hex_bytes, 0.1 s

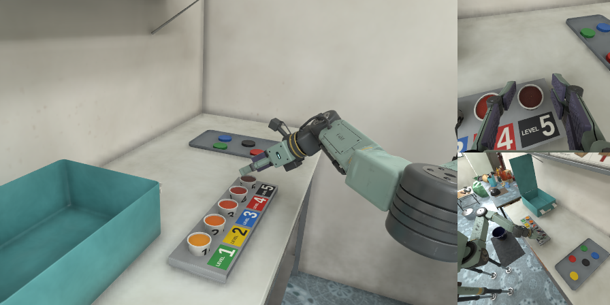R 83 374 824, -63 61 48, 61 0 79, 57. Base. Camera 459, 2 38 93, 100 -5 0

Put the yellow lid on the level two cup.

85790480A7FA77681086D800800800
